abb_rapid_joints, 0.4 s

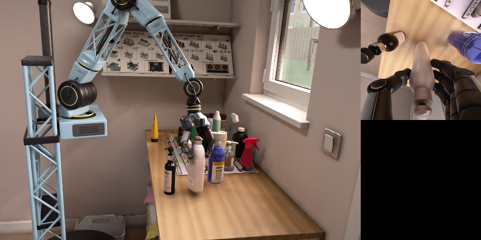R joints 39 26 2 120 -20 26 -29, 507 -398 190, 4 -21 -98, 99 15 0, 45, tips 0 -33 176, 30 30 178, 0 35 178, -30 27 177. Torso joints 571. Camera -28 -1454 644, 38 89 -25, 92 -38 4
MoveAbsJ [39.3,26.3,1.6,119.7,-20.1,26.4,-29.4], vmax, fine, tool0;
g_MoveTo 45.0;
Set_thumb [0.0,-33.2,175.7];
Set_index [30.3,30.5,177.9];
Set_middle [0.0,35.1,178.4];
Set_ring [-30.3,27.3,177.1];
Set_torso [570.8];

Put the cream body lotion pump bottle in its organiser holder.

MoveAbsJ [40.5,16.6,4.2,115.5,-15.1,40.7,-32.9], vmax, fine, tool0;
g_MoveTo 30.4;
Set_thumb [0.0,-11.7,168.9];
Set_index [30.3,18.6,174.9];
Set_middle [0.0,18.1,174.8];
Set_ring [-30.3,19.8,175.2];
